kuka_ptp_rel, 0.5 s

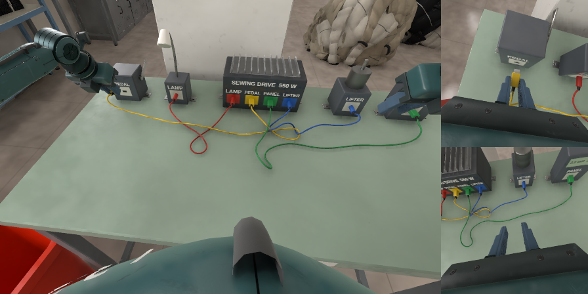R joints 79 68 -65 116 74 -81 38, 496 -297 1006, 50 7 -86, 14 -99 0, 30. L joints 68 55 -64 75 67 -64 18, 632 409 900, 52 0 -85, 0 -100 0, 16. Torso joints 347. Base. Head 7 48. Camera 107 10 1273, 66 8 -74, 12 -99 0

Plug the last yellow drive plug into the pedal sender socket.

L: PTP_REL {A1 -0.57, A2 -2.89, A3 -2.52, A4 -5.20, A5 -0.06, A6 4.52, A7 -1.30}
L: GRIP(0.0)
